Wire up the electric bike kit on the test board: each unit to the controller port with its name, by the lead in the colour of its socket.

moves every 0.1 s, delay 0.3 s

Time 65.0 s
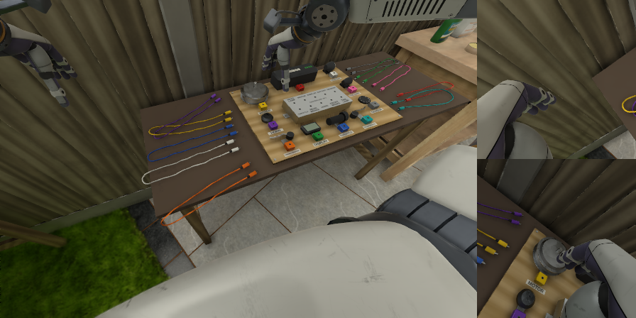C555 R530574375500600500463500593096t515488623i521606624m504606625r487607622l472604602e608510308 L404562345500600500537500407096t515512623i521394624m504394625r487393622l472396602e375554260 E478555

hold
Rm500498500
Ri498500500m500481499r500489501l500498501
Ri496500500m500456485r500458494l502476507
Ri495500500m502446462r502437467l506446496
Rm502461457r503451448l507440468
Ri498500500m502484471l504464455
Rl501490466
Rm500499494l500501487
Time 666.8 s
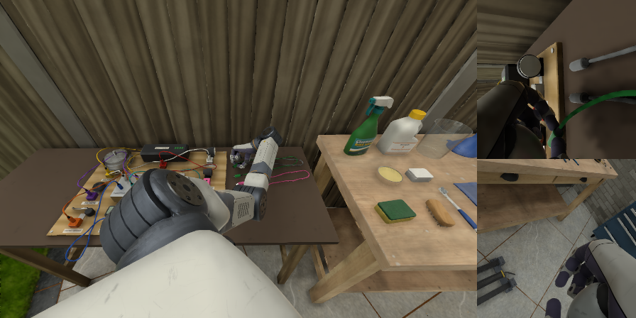C544 R636589173500600500585500552006t518532606i518562608m507544574r490540566l478539559e563573106 L499654399456577453573499431002t518466606i519442608m506456563r490459557l479459552e510617327 E558543

hold
hold
L500501501
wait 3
L499494502500505500500
L498487505500511500500
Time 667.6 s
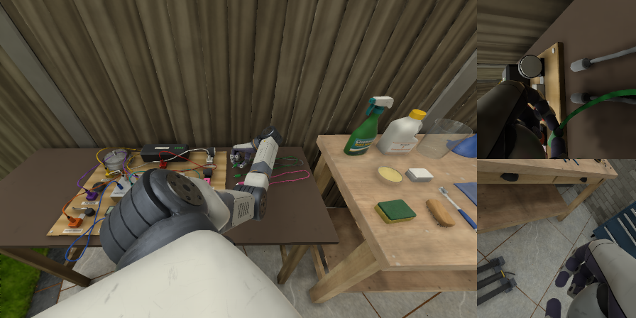C544 R636589173500600500585500552006t518532606i518562608m507544574r490540566l478539559e563573106 L499654399456577453573499431002t518466606i519442608m506455563r490458556l478458551e510617327 E558543

L498481508500516500500
L498478511501518499500
L498480514501520499500
L497484518500521499500
L496490522500521499500t500496499i500506497r500499500
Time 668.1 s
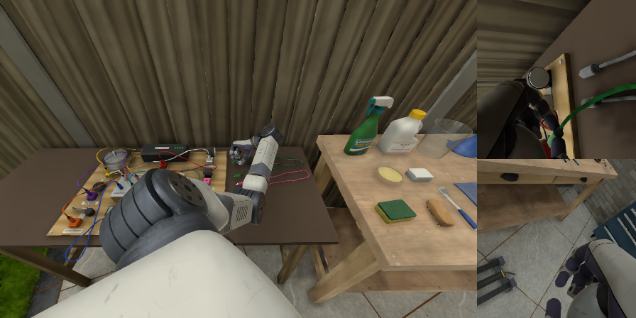C544 R636589173500600500585500552006t518532606i518562608m507544574r490540566l478539559e563573106 L498649402450577460561499421002t518466606i519442608m506455563r490458556l478458551e509619325 E558543

L496494525501521499500
L496497527501521499500t500494498i501507496
L496499528501521499500t501493497
L496501528501520499500t501492496i502508495
L497505527501520499500t501491496i502509495
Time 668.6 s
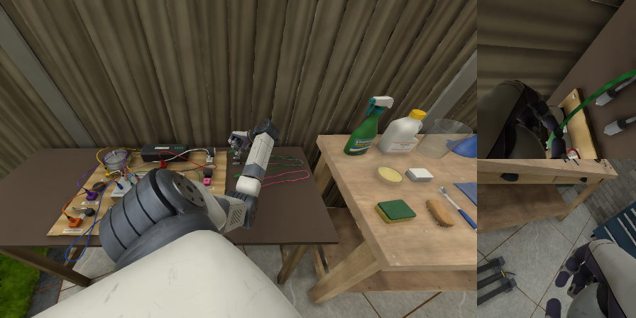C544 R636589173500600500585500552006t518532606i518562608m507544574r490540566l478539559e563573106 L496643413440578480530499405002t518466606i518442608m506455563r490457556l478458551e504622324 E558543

L497514524500519499500t500490495i502510494
L498521521500518499500
L499527517501515499500t501489495i502511493
L500529514501513499500t501489495
L500528509500509499500
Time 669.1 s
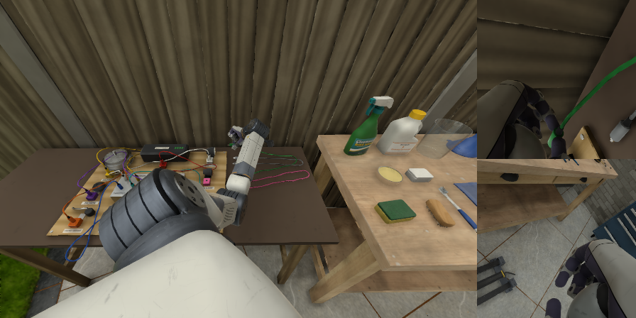C544 R636589173500600500585500552006t518532606i518562608m507544574r490540566l478539559e563573106 L495646427438579501496499400002t518466606i519442608m506455563r490457556l478458551e496623327 E558543

L500523505500505499500
L500520502t501492496i499510494
L500517501t500495498i498507496
L500510500t500496499i498506497
L500504500i500506497
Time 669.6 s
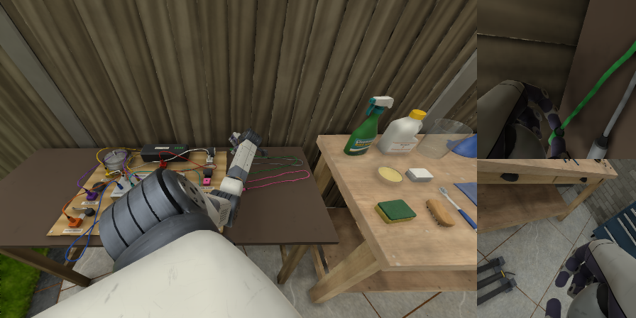C544 R636589173500600500585500552006t518532606i518562608m507544574r490540566l478539559e563573106 L495658432440579511480499402001t518465606i522442608m506455563r490457556l478458551e491624326 E558543

hold
hold
Lt500498499i500503499
Lt500500499i500501500
Lt500502500i500498500
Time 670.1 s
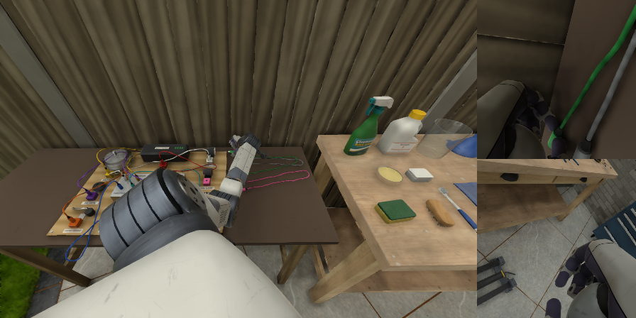C544 R636589173500600500585500552006t518532606i518562608m507544574r490540566l478539559e563573106 L495662433440579512480500402002t518466607i518442608m506455563r490457556l478458551e490624326 E558543

Lt500505502i499496500
Lt500505501i499495500
hold
Lt501503500
hold
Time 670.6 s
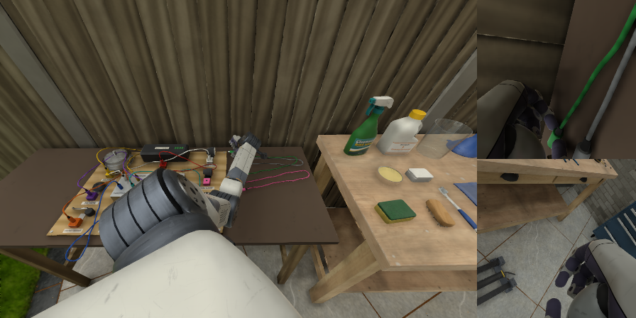C544 R636589173500600500585500552006t518532606i518562608m507544574r490540566l478539559e563573106 L495662433440579512480499402007t518469607i518439608m506455563r490457556l478458551e490624326 E558543

L500500500t500501500
Lt500501500
L500494500
L500486500
L501479496500499499500t500498500i500499500m500501504r500501502l500501501
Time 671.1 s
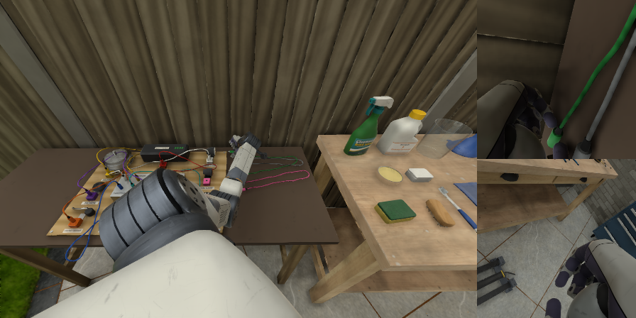C544 R636589173500600500585500552006t518532606i518562608m507544574r490540566l478539559e563573106 L495662433440579512480499402011t518472607i518437608m506455563r490457556l478458551e490624326 E558543

L503478488500496498500m500502507r500500504l500502505
L506481478500494497500m500502507r500501504l500501504
L508485471500492495500i500500499m500500506r500503504l500501503
L508488468499490495500m500499504r500503504l500500502
L508490468499489495500m500499503
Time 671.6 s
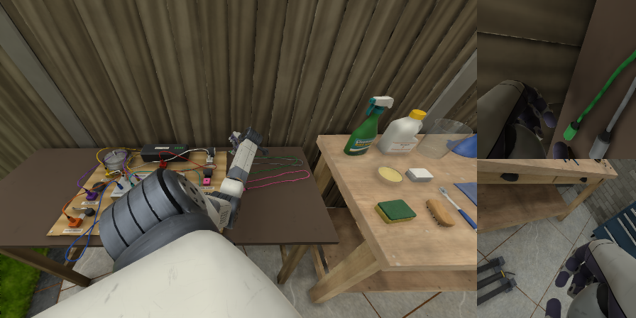C544 R636589173500600500585500552006t518532606i518562608m507544574r490540566l478539559e563573106 L495654430442580510483500401010t518471607i518436608m506457568r490457559l478460554e491625325 E558543

L507491471499491495500m500500502r500500502l501500502
L505492475499492496500r500500502e501506489
L503495483499495497500l500500502e495504496
L502498492499497499500r500499502l500500502e494502500
Le499500501
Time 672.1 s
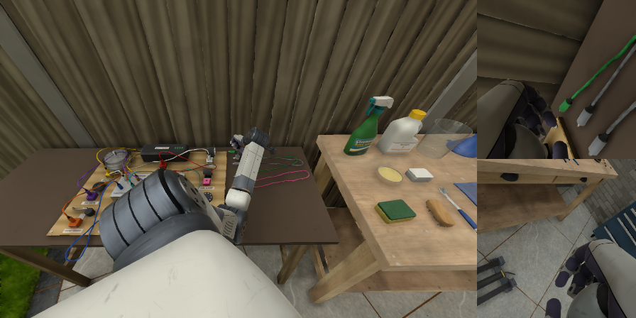C544 R636589173500600500585500552006t518532606i518562608m507544574r490540566l478539559e563573106 L499649414448586501498500400009t518470607i518436608m506457574r490460564l478460557e496629316 E558543

L500500500
hold
L500500500500500501500
L500505500500500505500
L501511499500499510500
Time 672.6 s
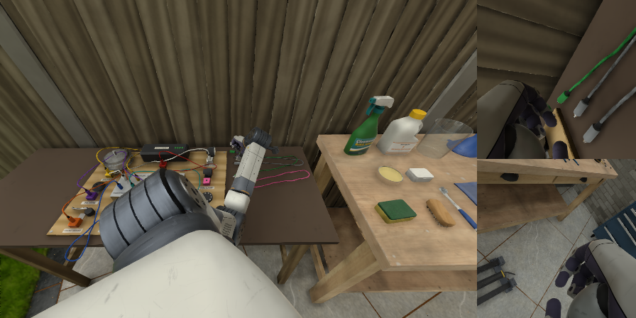C544 R636589173500600500585500552006t518532606i518562608m507544574r490540566l478539559e563573106 L500648411449586498502499400009t518470607i518436608m506457574r490460566l478460559e494630315 E558543

L501517498500499515500
L501520498500498518500
L501521498499498518500
L501520498499498516500
L500517499500499510500
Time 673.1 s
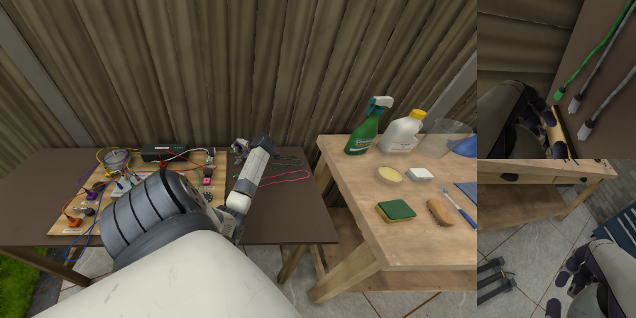C544 R636589173500600500585500552006t518532606i518562608m507544574r490540566l478539559e563573106 L500652410437578498503500400009t518470607i518436608m506457574r490460566l478460559e494630315 E558543

L500515499
L499512501500500501500
L500510502
L500506503
hold
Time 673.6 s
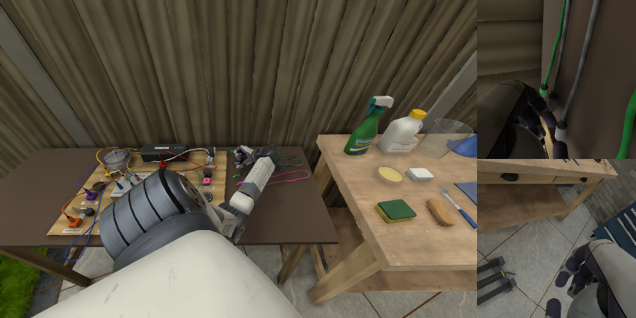C544 R636589173500600500585500552006t518532606i518562608m507544574r490540566l478539559e563573106 L499660410424565496506500400009t518470607i518436608m506457574r490460566l478460559e495629316 E558543

Lt501500500
Li500499501
hold
R500500501 Lt502500500
L499504501
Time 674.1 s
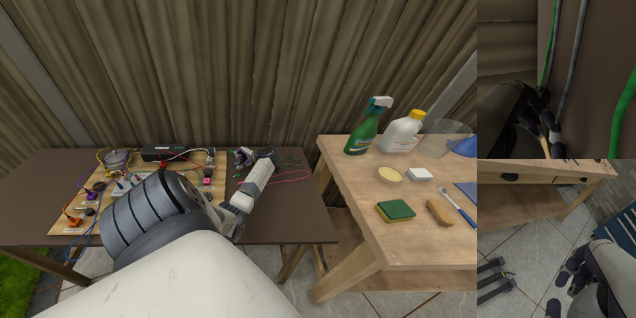C544 R636589173500600500585500552006t518532606i518562608m507544574r490540566l478539559e563573106 L499662411424565496506500400009t516471606i518436607m506457574r490460566l478460559e496629317 E558543

L499505501
hold
Lt503501500
Li500498501
hold
Lt501496501i500504501
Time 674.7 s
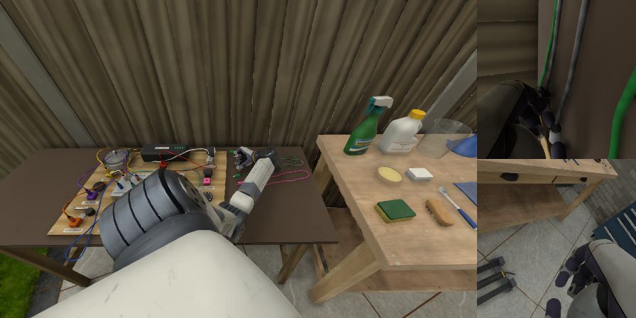C544 R636589173500600500585500552006t518532606i518562608m507544574r490540566l478539559e563573106 L499662411424565496505501400009t517470606i518436607m506457574r490460566l478460559e495629318 E558543

hold
Li501505500
Lt501497500i501505500
Li501505500
Lt501497500i501505500
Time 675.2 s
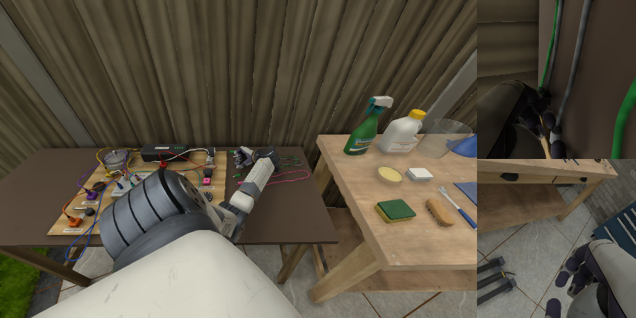C544 R636589173500600500585500552006t518532606i518562608m507544574r490540566l478539559e563573106 L499661411424565497505501400006t517468607i518438608m506457574r490460566l478460559e495629318 E558543

Lt501503500i501505500
Lt502491495i502510494m500500499r500500498l500500499
Lt503480487i504519486m500500497r500500497l500500497
Lt504472480i506524480l501500497
L500505498t504473481m500500497r500500497
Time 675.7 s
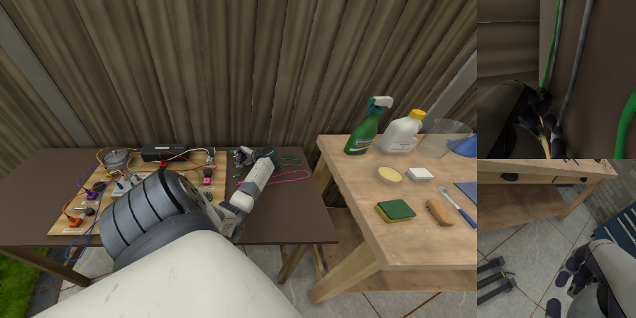C544 R636589173500600500585500552006t518532606i518562608m507544574r490540566l478539559e563573106 L499661411424565497505501400003t517467606i519442608m506457574r490460566l478460559e496628318 E558543

L500502499t504472480i506526479m500500497r500500497l501499498
L500498499m500500497l500500498
L500492499m500500497r500500497l500500498
L499486499t504474480i506526479m500500497l500500498
L499482499t503478484i505523483m500500497r500500497l500499498
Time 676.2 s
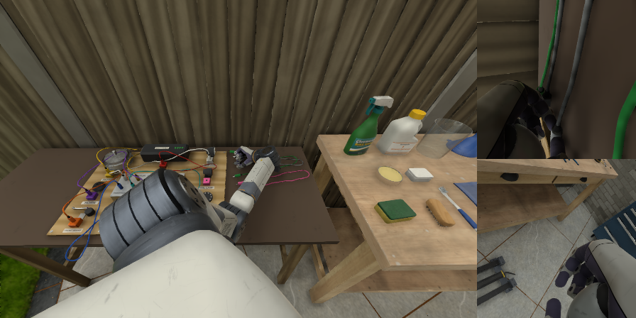C544 R636589173500600500585500552006t518532606i518562608m507544574r490540566l478539559e563573106 L499661411424565496506500400001t517465606i518441608m507457569r490460562l479460555e496628318 E558543

L500482500t503482488i504519487m500500497l500499498
L500487501t502486491i503516490m500500497r500499497l500499498
Lt502487492i503514491l500499498
Lt501487492m500499498
Lr499499499
